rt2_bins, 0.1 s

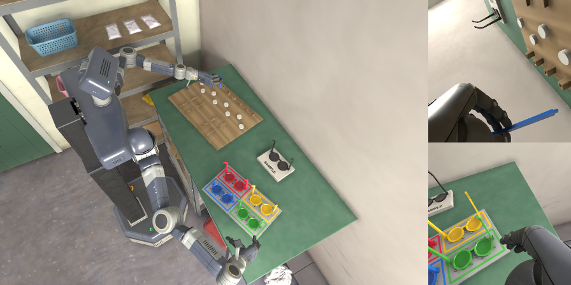R 255 -688 126, 20 71 -67, 84 -48 -26, 96, tips 15 -12 123, 21 106 124, 4 106 125, -13 107 122, -28 104 102. L 677 107 177, 97 -2 -22, 2 100 0, 2, tips 15 -36 124, 24 -53 126, 6 -54 125, -10 -40 63, -21 -39 57. Base. Camera 5 -861 1274, 30 46 -83, 84 -54 0

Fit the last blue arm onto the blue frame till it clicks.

0 128 128 128 128 128 128 0 128 128 128 128 128 128 128 128 128 128 128 128 128 128 128 121 111 134 128 128 130 255 128 128 128 128 128 128 128 128 128 128 128 128 128 128 128 128 128 128
